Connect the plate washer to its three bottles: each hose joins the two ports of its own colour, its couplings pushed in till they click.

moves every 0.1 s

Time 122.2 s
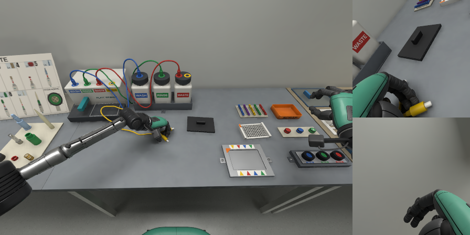C546 R613579338518557580513418556022t515528624i524565625m507565625r490540566l479539560e625511231 L485638347507600495435500424022t515472624i524435625m507434625r490459566l478460559e407579273 E500543

Lt499498500i500503500m500502501
Lt500496500i500505500m500504501
Lt500495500i500505500
Lt500496500i500505500m500505500
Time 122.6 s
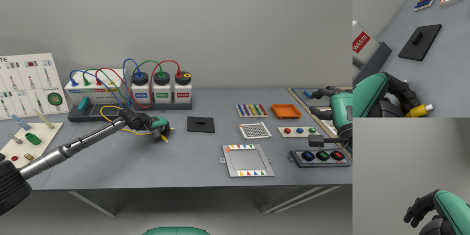C546 R613579338518558580513418556022t515528624i524565625m507565625r490540566l479539560e625511231 L485638347507600495435501424014t515468624i524440625m507437625r490459566l478460559e407579273 E500543

Lt500496500i500505500m500505500
Lt500496500i500502500m500505500
Lt500501500i499500500m500505501
Lt500491497i499506498m499503498r500500499
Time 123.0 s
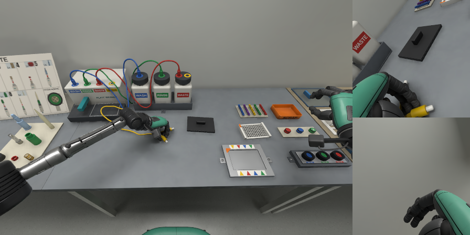C546 R613579338518557580513418556022t515528624i524565625m507565625r490540566l479539560e625511231 L485638347507600495435501424012t515468625i524441626m507441626r490459566l478460559e407579273 E500543

Lt502482493i498510496m499506496r500500497l500500498
Lt503474490i498513495m499509495l501500497
Lt503476491r500500497
Lr500500497l501499498
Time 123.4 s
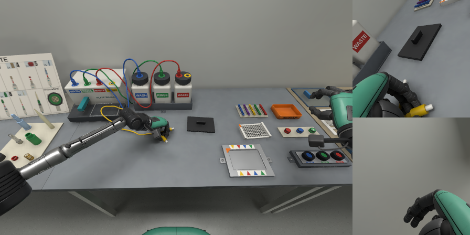C546 R613579338518557580513418556022t515528624i524565625m507565625r490540566l479539560e625511231 L485639347507600495435500424008t515465624i525442625m506441624r490460562l479460556e407579273 E500543

Lm499510496l500500498
Li497513495r500500497l500500498
hold
Lr500499497l500499498
L499501499
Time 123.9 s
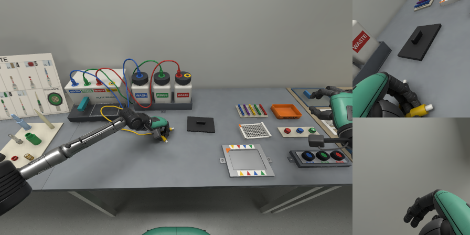C546 R613579338518557580513418556022t515528624i524565625m507565625r490540566l479539560e625511231 L485639347507600495435500424008t515465624i525442625m506442624r490459558l478459553e407579273 E500543

L499490499501501501500
L501476500504502503500r500499498l500499498
L506459505509504505500
L510451509514505508500
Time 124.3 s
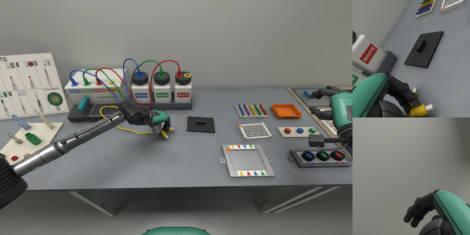C546 R613578338518557580512418556022t515528624i524565625m507565625r490540566l479539560e625511231 L486627348501600503432503427008t515465624i525442625m506442625r490458556l478458551e405577273 E500543

L514453514517507510500e504486515
L518459519519508511500
L519464521520509511500
L519465521520509511500
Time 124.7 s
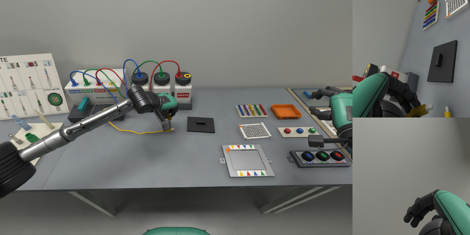C546 R613579338518558580513418556022t515528624i524565625m507565625r490540566l479539560e625511231 L493610357488594531422511438008t515465624i525442625m506442625r490458556l478458551e408572280 E500543

L518465521521508512500
L519465521521508512500
L519467521520508511500
L518466521520509511500
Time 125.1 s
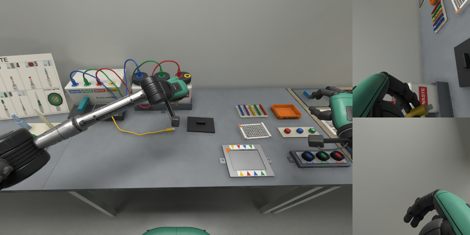C546 R613579338518558580513418556022t515528624i524565625m507565625r490540566l479539560e625511231 L500595368479578559414514451008t515465624i525442625m506442625r490458556l478458551e415569286 E500543

L517467521521509511500
L517467522521508511500
L517469525520508511500
L516471530520508512500e514485513
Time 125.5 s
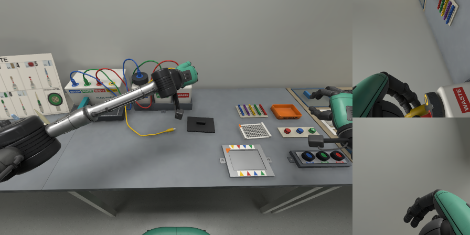C546 R613579338518557580513418556022t515528624i524565625m507565625r490540566l479539560e625511231 L508581379477553582407511466008t515465624i525442625m506442625r490458556l478458551e421565291 E500543

L514475536521509512500
L513479542521509511500
L511484546519508510500
L509488546517507509500
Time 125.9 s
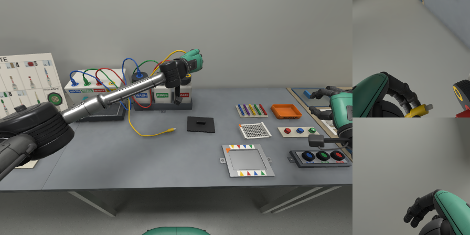C546 R613579338518558580513418556022t515528624i524565625m507565625r490540566l479539560e625511231 L513571397481524595402504479008t515465624i525442625m506442625r490458556l478458551e429559296 E500543

L506493538513506507500
L504496526509504505500
L501498513
hold
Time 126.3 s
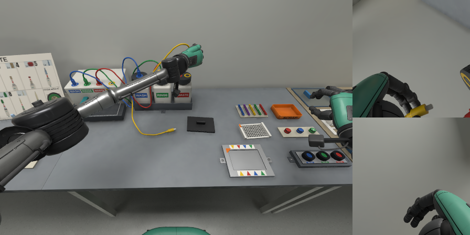C546 R613579338518558580513418556022t515528624i524565625m507565625r490540566l479539560e625511231 L515569407484513598401500484008t515465624i525442625m506442625r490458556l478458551e437558298 E500543

L499500500500501500500
hold
hold
L500508500502500496500
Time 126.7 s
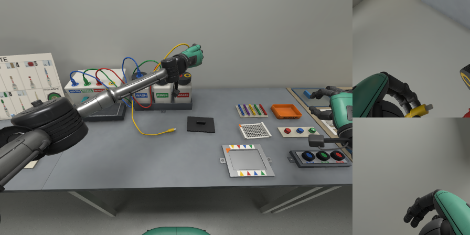C546 R613579338518558580513418556022t515528624i524565625m507565625r490540566l479539560e625511231 L515569407485512598401500485008t515465624i525442625m506442625r490458556l478458551e437558298 E500543

L500517500504500493500
L501527499505500491500
L500530499505500491500
L499530499504500494500
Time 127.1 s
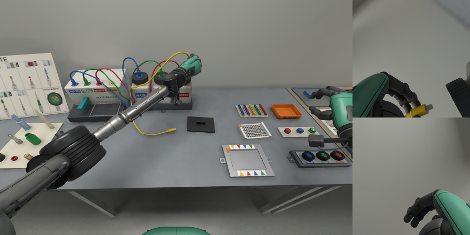C546 R613579338518558580513418556022t515528624i524565625m507565625r490540566l479539560e625511231 L515580407487508599402513486008t515465624i525442625m506442625r490458556l478458551e444573291 E500543

L499523499
L500512499
L500504500500499500500
L500500500
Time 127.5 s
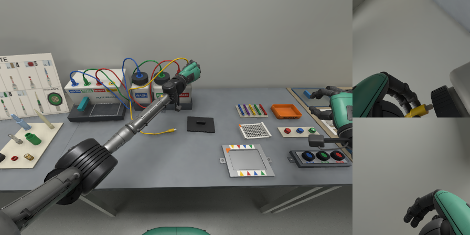C546 R613579338518558580513418556022t515528624i524565625m507565625r490540566l479539560e625511231 L515585407486507599402515485008t515465624i525442625m506442625r490458556l478458551e450579286 E500543

hold
hold
L500503500
L500508500500500499500e505503497
L500510499e507504496
